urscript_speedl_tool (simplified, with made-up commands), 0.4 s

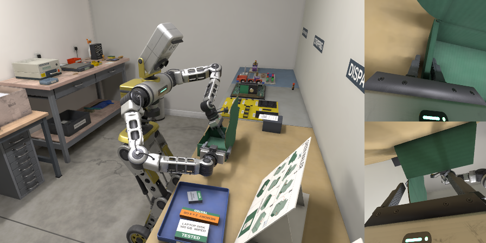R 166 627 1060, 37 7 93, -93 -2 37, 110. L 239 694 1305, 50 85 -16, -38 5 -93, 26. Base. Camera 1538, -1 42 91, 100 2 0

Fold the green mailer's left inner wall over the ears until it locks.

right: speedl(in_tool([-0.042, 0.020, -0.184, 0.01, 0.62, 0.00]), a=5)
right: rq_move(1)
left: speedl(in_tool([0.028, -0.001, -0.078, -0.04, -0.07, -0.01]), a=5)
left: rq_move(159)
set_base([0.000, 0.000, 0.000])
